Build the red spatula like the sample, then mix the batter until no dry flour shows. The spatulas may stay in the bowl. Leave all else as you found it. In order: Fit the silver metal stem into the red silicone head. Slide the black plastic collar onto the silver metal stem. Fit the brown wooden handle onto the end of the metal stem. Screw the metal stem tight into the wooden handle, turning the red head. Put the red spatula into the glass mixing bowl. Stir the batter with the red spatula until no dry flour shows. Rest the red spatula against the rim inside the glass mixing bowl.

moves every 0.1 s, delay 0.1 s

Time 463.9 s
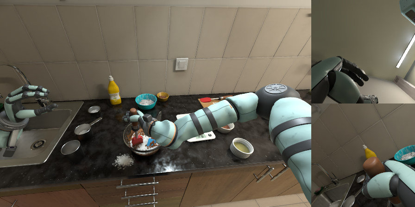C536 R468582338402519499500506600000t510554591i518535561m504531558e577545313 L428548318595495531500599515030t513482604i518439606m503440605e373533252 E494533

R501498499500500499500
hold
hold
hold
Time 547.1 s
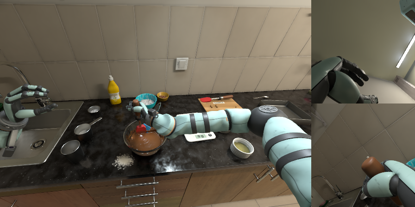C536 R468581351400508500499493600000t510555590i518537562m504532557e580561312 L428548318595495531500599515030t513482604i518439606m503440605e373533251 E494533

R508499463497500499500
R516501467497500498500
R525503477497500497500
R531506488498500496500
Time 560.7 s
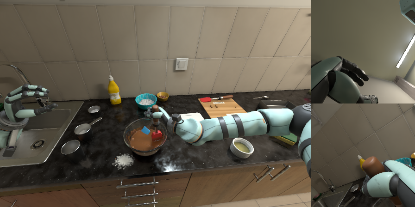C536 R489583343401516500499496600000t511555590i518537562m504532558e599554305 L428548318595495531500599515030t513482604i518439606m503440605e373533252 E494533

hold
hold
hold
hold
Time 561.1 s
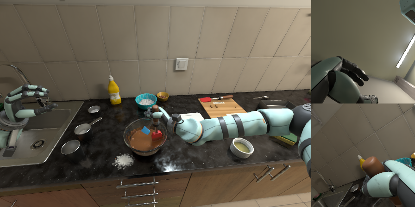C536 R489583343401516500499496600000t511555590i518537562m504532558e599554305 L428548318595495531500599515030t513482604i518439606m503440605e373533252 E494533

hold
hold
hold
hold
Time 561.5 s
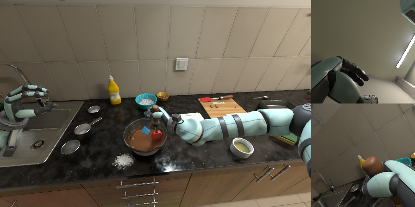C536 R489583343401516500499496600000t511555590i518537562m504532558e599554305 L428548318595495531500599515030t513482604i518439606m503440605e373533252 E494533

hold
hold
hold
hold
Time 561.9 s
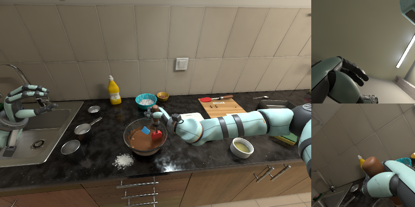C536 R489583343401516500499496600000t511555590i518537562m504532558e599554305 L428548318595495531500599515030t513482604i518439606m503440605e373533252 E494533

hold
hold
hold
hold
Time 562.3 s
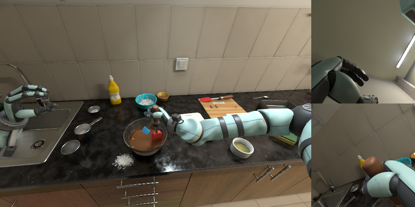C536 R489583343401516500499496600000t511555590i518537562m504532558e599554305 L428548318595495531500599515030t513482604i518439606m503440605e373533252 E494533

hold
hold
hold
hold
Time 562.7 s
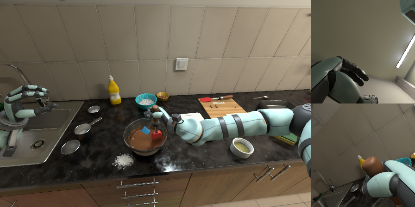C536 R489583343401516500499496600000t511555590i518537562m504532558e599554305 L428548318595495531500599515030t513482604i518439606m503440605e373533252 E494533

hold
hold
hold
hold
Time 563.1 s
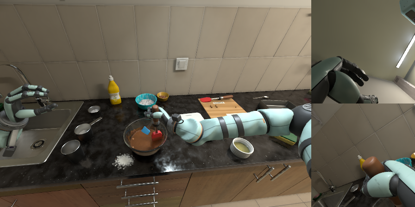C536 R489583343401516500499496600000t511555590i518537562m504532558e599554305 L428548318595495531500599515030t513482604i518439606m503440605e373533252 E494533

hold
R498500501501500500500
R491501503502500502500
R481500500501500503500
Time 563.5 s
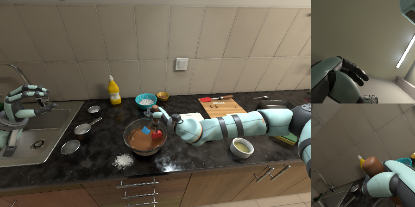C536 R488583344401516500499495600000t511555590i518537562m504532558e598555305 L428548318595495531500599515030t513482604i518439606m503440605e373533252 E494533

R471499496500500503500
R465498498500499504500
R465496500501499504500
R473493491500500503500
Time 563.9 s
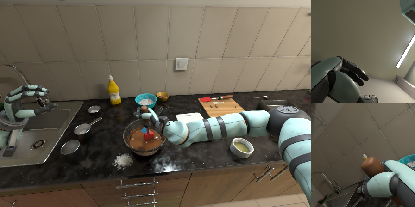C536 R476583344401510499498495600000t510555590i518537562m504532557e588560310 L428548318595495531500599515030t513482604i518439606m503440605e373533252 E494533

R484492478498501502500
R502494470497501500500
R517497468497500499500
R528498473498500497500
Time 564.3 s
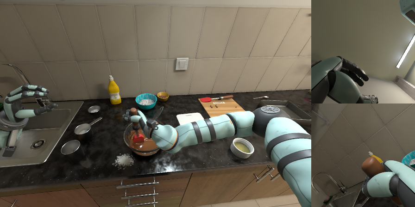C536 R469581336400507500499497600000t510555590i518537562m504532557e583561312 L429548318595495531500599515030t513482604i518439606m503440605e373533251 E494533

R533499483498500496500
R535500498500500496500
R533501511501499495500
R525500524503499496500
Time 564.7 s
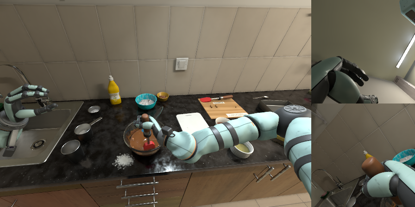C536 R482582330401512500500499600000t510555590i518537562m504532557e594557307 L428547318595495531500599515030t513482604i518439606m503440605e373533252 E494533

R515500531504500498500
R499502528503500500500
R485502521502500501500
R473501508501500503500
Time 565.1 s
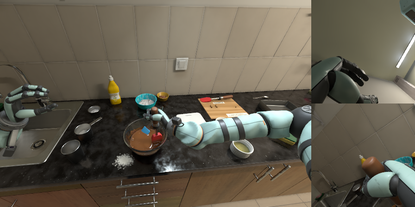C536 R487583342401514499499495600000t511555590i518537562m504532557e598556305 L428548318595495531500599515030t513482604i518439606m503440605e373533252 E494533

R466499498500500504500
R464496497500500504500
R466493498501500504500
R479492486499501503500
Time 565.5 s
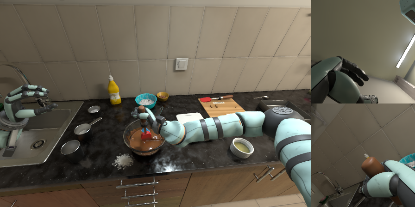C536 R473583344400509499498495600000t510555590i518537562m504532557e586561311 L428548318595495531500599515030t513482604i518439606m503440605e373533252 E494533

R495491472497501501500
R511494467497500499500
R522497468497500497500
R530499476498500496500
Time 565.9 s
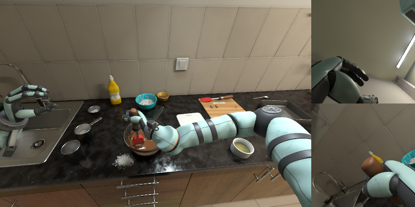C536 R470580334400507499499498600000t510555590i518537562m504532557e584561311 L429548318595495531500599515030t513482604i518439606m503440605e373533252 E494533

R535500487499500496500
R535500502501500496500
R532500516502499496500
R523500527503499496500
